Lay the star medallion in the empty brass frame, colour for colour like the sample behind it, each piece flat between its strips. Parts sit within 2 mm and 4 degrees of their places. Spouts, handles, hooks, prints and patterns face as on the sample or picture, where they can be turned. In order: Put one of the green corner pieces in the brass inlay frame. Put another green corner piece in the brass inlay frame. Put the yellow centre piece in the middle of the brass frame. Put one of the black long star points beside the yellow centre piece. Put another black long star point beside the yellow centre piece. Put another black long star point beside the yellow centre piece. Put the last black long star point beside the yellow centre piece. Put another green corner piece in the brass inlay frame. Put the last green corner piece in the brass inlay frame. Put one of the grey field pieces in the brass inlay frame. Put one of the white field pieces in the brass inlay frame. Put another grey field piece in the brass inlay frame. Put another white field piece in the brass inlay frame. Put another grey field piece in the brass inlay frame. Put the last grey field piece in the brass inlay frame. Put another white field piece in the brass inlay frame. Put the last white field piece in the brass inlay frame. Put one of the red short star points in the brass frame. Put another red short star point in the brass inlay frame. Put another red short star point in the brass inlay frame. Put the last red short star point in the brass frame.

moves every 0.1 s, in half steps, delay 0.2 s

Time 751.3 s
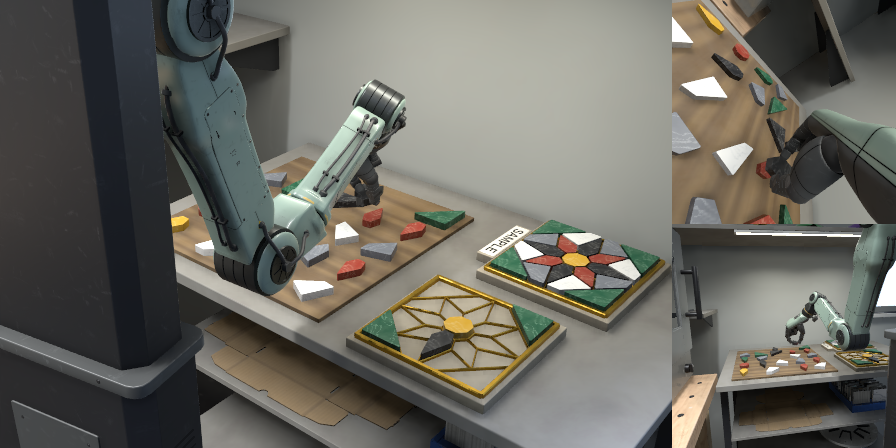C527 R519678619530594518449499586015t520533649i520581650m508554576r486552568e472655525

R548502407
R550502408498502500500
R550502408
R550500408
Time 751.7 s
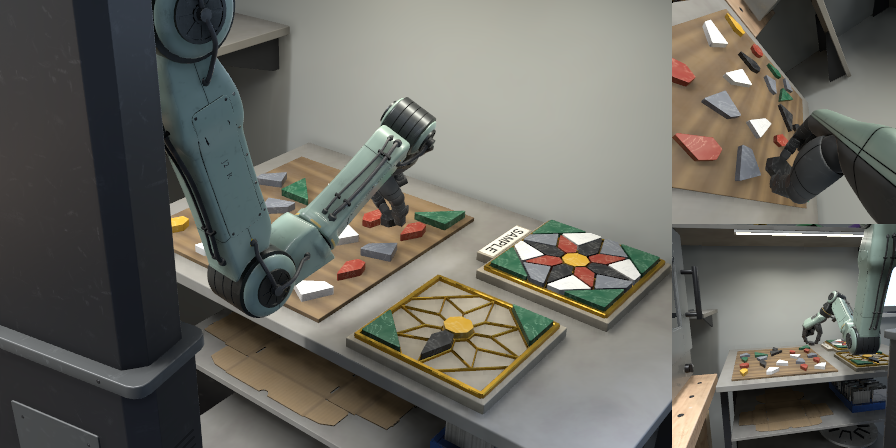C527 R528678602530594518449499586015t520533649i520581650m508554576r486552568e471657516

R550502408
R550504408
R550506408498502500500
R550512408
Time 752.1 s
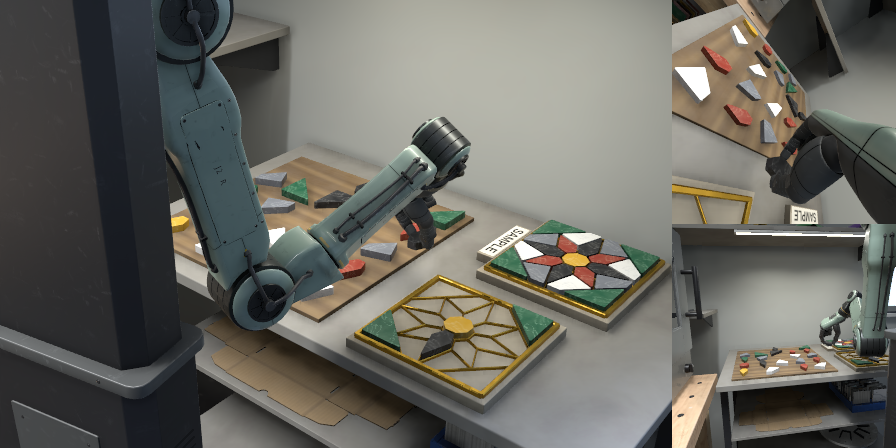C527 R539678581530594518450499586015t520533649i520581650m508554576r486552568e472658511

R550516408
R547520413
R543522421498502500500
R535520435
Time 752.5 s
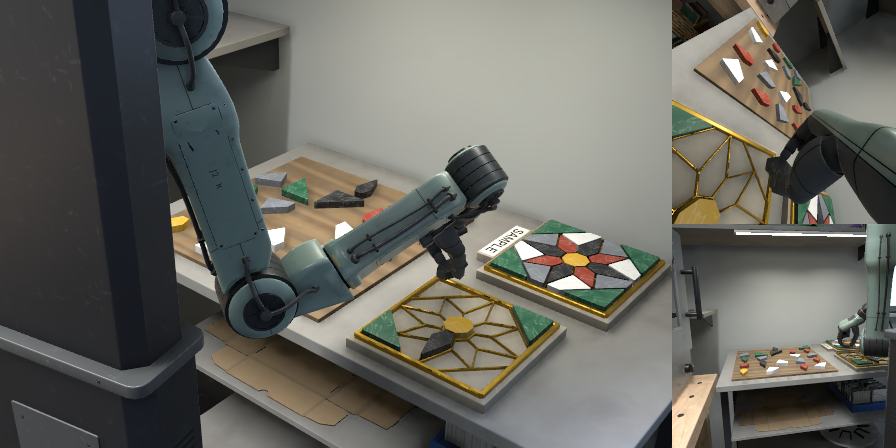C527 R549681561530594518450499587015t520533649i520581650m508554576r486552568e474658506

R526518450
R518514467
R512508482
R505504493
